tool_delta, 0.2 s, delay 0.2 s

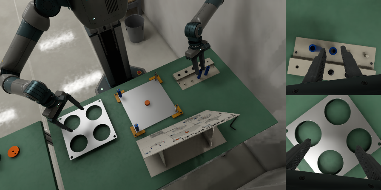R -409 896 372, 28 96 -9, -33 0 -95, 113. L 261 940 670, 25 93 -28, -74 0 -67, 38. Base. Camera 1013, -7 87 48, 100 7 0

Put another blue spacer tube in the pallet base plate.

R500500500 L500500515500500500500 B500500500
